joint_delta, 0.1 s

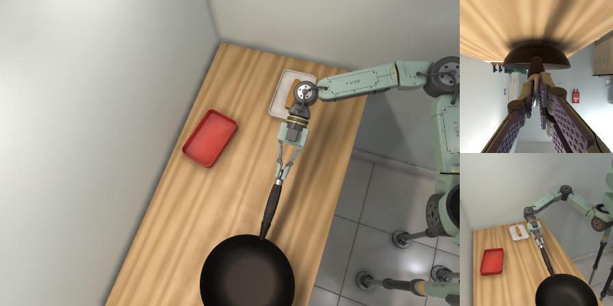R joints 52 108 -97 102 -2 64 87, 643 200 143, -36 86 -35, -92 -39 -2, 8. Torso joints 619. Base. Camera 458 408 1117, 33 -14 -93, -71 -68 -15

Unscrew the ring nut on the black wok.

R501502499502503498509493 B500500500
